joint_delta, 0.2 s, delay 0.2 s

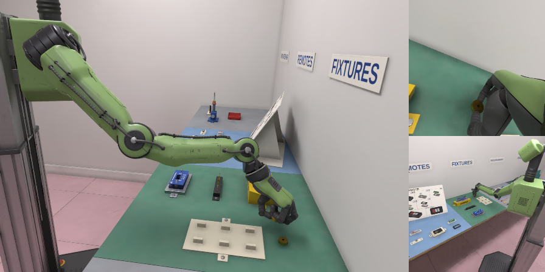R joints 37 28 52 -62 37, 622 -489 20, -1 0 -100, 65 -76 0, 10, tips 17 29 106, 18 64 108, 6 43 67, -10 41 60. Torso joints 710. Base. Camera 213 -1025 475, 32 90 -31, 95 -32 4

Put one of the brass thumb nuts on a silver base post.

R390496780312497496t500502499i500496498m500500500r500500500 B500500500
